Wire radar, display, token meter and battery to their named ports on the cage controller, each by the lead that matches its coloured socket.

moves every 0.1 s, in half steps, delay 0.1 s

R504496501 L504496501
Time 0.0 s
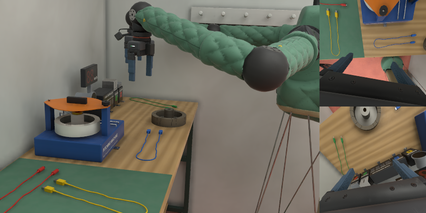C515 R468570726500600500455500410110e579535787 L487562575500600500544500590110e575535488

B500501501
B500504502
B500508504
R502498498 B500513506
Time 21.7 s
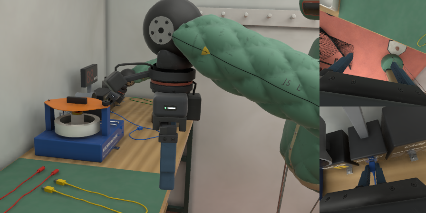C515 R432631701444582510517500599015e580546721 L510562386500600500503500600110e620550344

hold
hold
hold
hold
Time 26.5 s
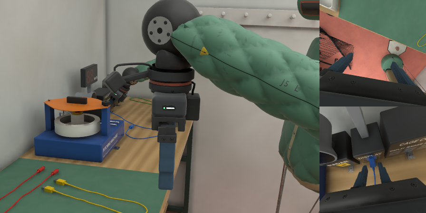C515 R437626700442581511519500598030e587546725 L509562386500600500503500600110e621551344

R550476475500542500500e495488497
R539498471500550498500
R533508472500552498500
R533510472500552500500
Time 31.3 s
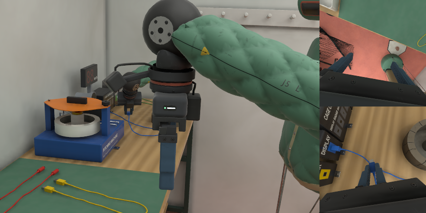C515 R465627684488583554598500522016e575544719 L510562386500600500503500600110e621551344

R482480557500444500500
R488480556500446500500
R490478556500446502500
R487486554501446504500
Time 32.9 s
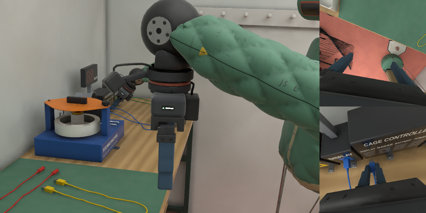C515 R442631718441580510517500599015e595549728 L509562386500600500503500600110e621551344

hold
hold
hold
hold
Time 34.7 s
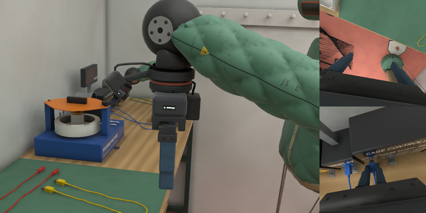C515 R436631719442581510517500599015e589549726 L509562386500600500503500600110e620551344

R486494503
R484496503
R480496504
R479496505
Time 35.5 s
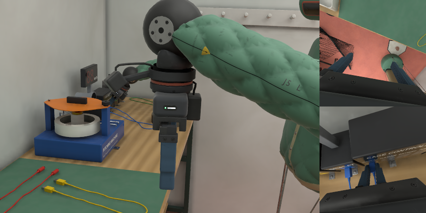C515 R435631719443582509517500599015e586549724 L510562386500600500503500600110e620550344

R500498500501500504500
hold
hold
hold
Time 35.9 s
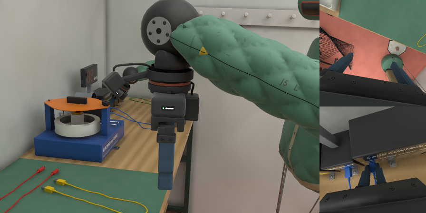C515 R435631719443581510517500599015e587549725 L509562386500600500503500600110e620550344

hold
R496496499501500504500
hold
hold
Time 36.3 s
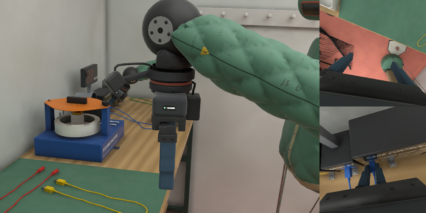C515 R435631719442581510517500599015e587549725 L509562386500600500503500600110e620551344

R502496500500500500500
hold
hold
hold
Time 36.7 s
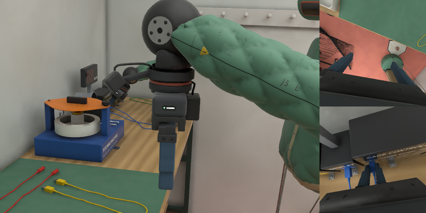C515 R435631719443581510517500599015e588549725 L509562386500600500503500600110e621551344

R502496500
hold
hold
hold
R502496500500500500515
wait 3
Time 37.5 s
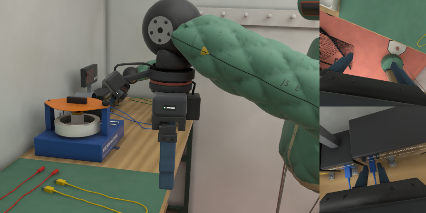C515 R435631719443581510517500599030e588549725 L509562386500600500503500600110e621551344

hold
R510486500500500502500
R520470498499500504500
R538448494499494504500
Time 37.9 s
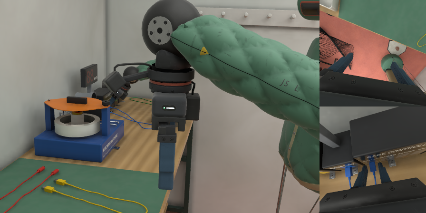C515 R436629719442581510517500599030e589549725 L509562386500600500503500600110e621551344

R559430487500486500500
R574426484500472498500
R581426478500458498503
R579438479500448498500
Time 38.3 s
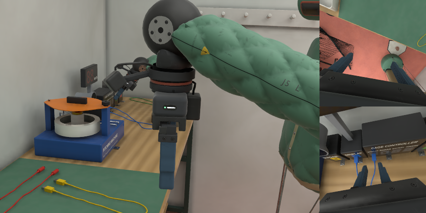C515 R448615716441581502503500600030e603549730 L510562386500600500503500600110e621551344

R576448481500444498500
R574462492500446498500
R575472504500444498500
R573484517500444498500
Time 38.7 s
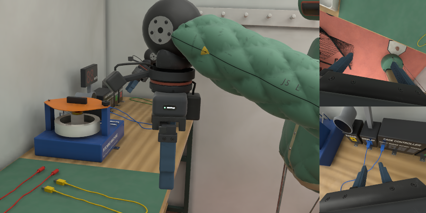C515 R464606713445581480465500594033e619553734 L509562386500600500503500600110e620551344

R573492527502446498500
R575498533502446498500
R576506539501444496503
R573510545502446498500
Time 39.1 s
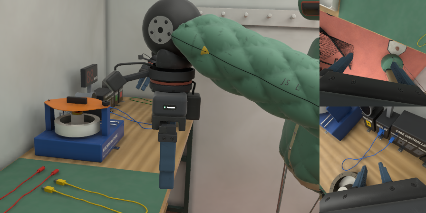C515 R479605719458582462432499573033e628556735 L509562387500600500503500600110e620551344

R572512550502446498500
R573516552502446498500
R574518556502446498500
R570520558504448499500
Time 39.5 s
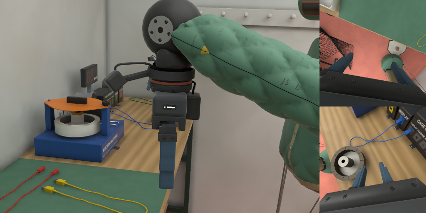C515 R496609732480583448407500536036e632557735 L509562387500600500503500600110e620550344

R568520559504448499500
R569522561504446499500
R565524564504446499503
R561528562504446499500
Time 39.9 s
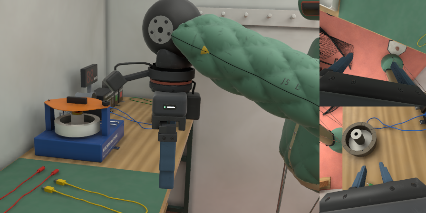C515 R510614744500584446400499499038e631557735 L509562387500600500503500600110e620550344

R557530565504446499500e465490498 Le495492503
R547534565504448499500e456490495
R540536569504448501500e449490493
R533538566504450501500
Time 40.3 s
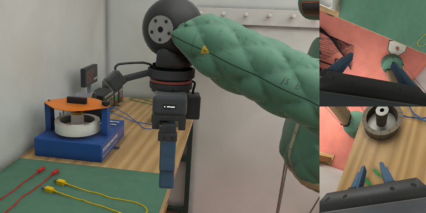C515 R520621757517585450406499466039e627556735 L509562387500600500503500600110e620550344

R526534562504454501500
R520528547504464501500
R515518531504474499500
R508508519504486499500
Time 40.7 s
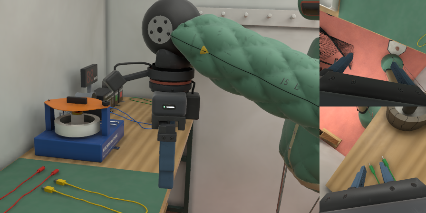C515 R525628769530586459420499440039e619556734 L509562387500600500503500600110e620551344

R503502505502494500500
R502498500
hold
hold
hold
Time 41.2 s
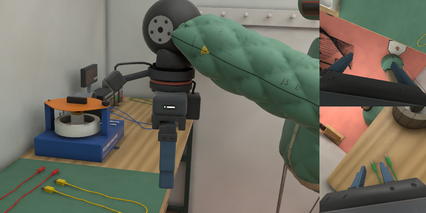C515 R525629770532586461423500436039e617556734 L509562387500600500503500600110e620551344

hold
R501494496
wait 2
R502498498500500502497
R502510498
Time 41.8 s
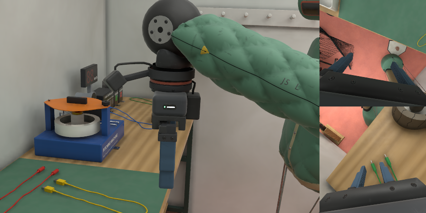C515 R525629770532586461423500436039e617556734 L509562387500600500503500600110e620551344

R502522500
R502530500500500500496
R502536500
R503532497
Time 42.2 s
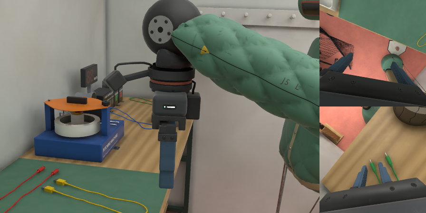C515 R525636770532586461423500436032e616557733 L509562387500600500503500600110e620551344

R502522498
R502512498
R502506498
hold
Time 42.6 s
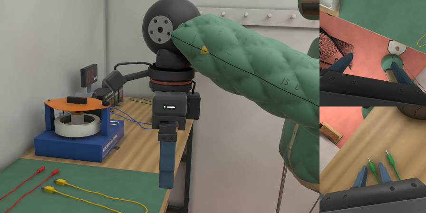C515 R525640770532586461423499436032e615558733 L509562387500600500503500600110e620551344

hold
R502496500502502500467
hold
R502494498500500500500
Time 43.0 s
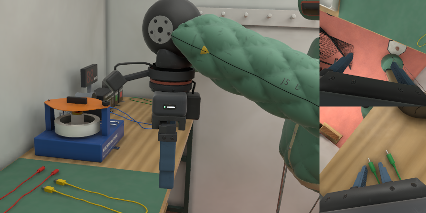C515 R525641770531587461422500437022e615558733 L509562387500600500503500600110e620551344

hold
hold
hold
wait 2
R504474499
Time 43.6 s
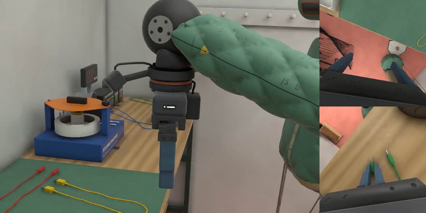C515 R525640770532587461422500437011e615558733 L509562387500600500503500600110e620551344

R502454498500502500500
R490444490500516500500
R475446479500532500500e498486498 Le494494501
R465464473500546500500
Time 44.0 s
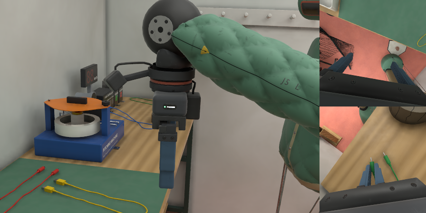C515 R523631768527587458416500446011e617556734 L510562387500600500503500600110e620551344

R461480470500554502500
R469492470500554500500
R476488473500554500500
R480484476500554502500
